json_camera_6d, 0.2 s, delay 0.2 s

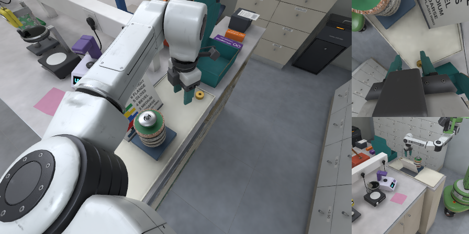R 23 -77 488, 0 51 86, -54 -73 43, 51. Base. Head 8 60. Camera 520, 0 -50 -87
{"arm": {"position": [0.023, -0.077, 0.488], "rotation": [-0.843, 0.466, -0.271, -0.538, -0.726, 0.427], "gripper": 0.051}, "base": [0.000, 0.000, 0.000], "head": [0.140, 1.048]}

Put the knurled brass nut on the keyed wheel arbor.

{"arm": {"position": [0.085, -0.110, 0.570], "rotation": [-0.815, 0.503, -0.287, -0.579, -0.706, 0.408], "gripper": 0.051}, "base": [0.000, 0.000, 0.000], "head": [0.140, 1.048]}
